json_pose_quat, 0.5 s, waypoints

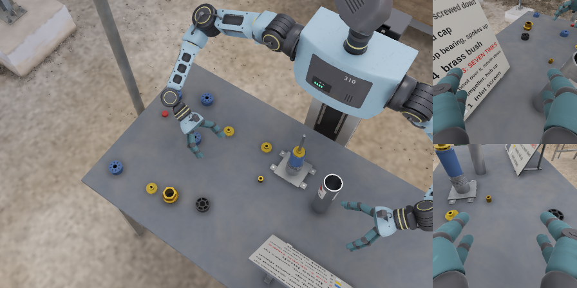R 403 -291 132, 12 86 -50, 99 -14 0, 97, tips 19 -57 131, 19 56 131, -19 57 131, -19 -57 131. L 424 252 222, 48 -72 -50, -83 -56 0, 112, tips 19 66 131, 19 -66 131, -19 -66 131, -19 66 131. Base. Camera 923 154 1477, -35 -28 -89, -58 82 -3
{"right": {"position": [0.403, -0.291, 0.132], "rotation": [0.329, -0.654, -0.567, -0.379], "gripper": 0.097, "thumb": [0.019, -0.057, 0.131], "index": [0.019, 0.056, 0.131], "middle": [-0.019, 0.057, 0.131], "ring": [-0.019, -0.057, 0.131]}, "left": {"position": [0.424, 0.252, 0.222], "rotation": [0.235, 0.765, -0.406, 0.441], "gripper": 0.112, "thumb": [0.019, 0.066, 0.131], "index": [0.019, -0.066, 0.131], "middle": [-0.019, -0.066, 0.131], "ring": [-0.019, 0.066, 0.131]}, "base": [0.000, 0.000, 0.000]}

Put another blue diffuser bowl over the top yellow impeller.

{"right": {"position": [0.371, -0.392, 0.080], "rotation": [0.269, -0.730, -0.466, -0.422], "thumb": [0.019, -0.056, 0.131]}}
